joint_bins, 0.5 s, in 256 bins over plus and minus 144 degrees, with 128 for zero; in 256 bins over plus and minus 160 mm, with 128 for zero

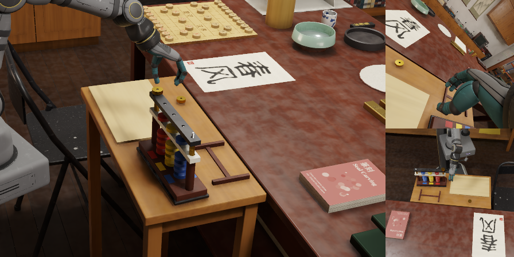R joints 18 10 7 105 -31 35 47, 518 -125 163, -1 0 -100, 79 -61 -1, 37, tips 12 14 105, 20 64 106, 5 64 105. Torso joints 461. Base. Camera -472 -1236 944, 60 60 -53, 74 -67 6

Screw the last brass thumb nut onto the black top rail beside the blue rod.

130 142 135 117 132 122 112 119 128 128 128 128 128 128 128 128 128 128 128 128 128
